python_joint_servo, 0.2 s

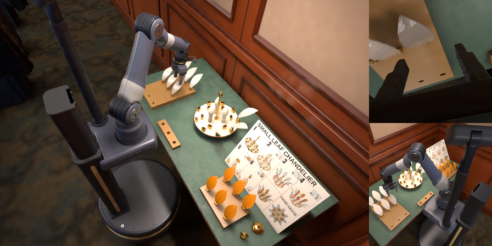R joints -29 43 83 5 60 33, 451 238 146, -13 1 -99, -10 -99 1, 67. Torso joints 559. Base. Camera -55 -752 1096, 31 55 -78, 88 -48 1
arm.servo_j([-0.511, 0.757, 1.449, 0.083, 1.050, 0.569])
arm.gripper.move(0.067)
torso.move(0.559)
base.move(0.000, 0.000, 0.000)

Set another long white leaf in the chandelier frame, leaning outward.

arm.servo_j([-0.542, 0.832, 1.404, 0.085, 1.028, 0.511])
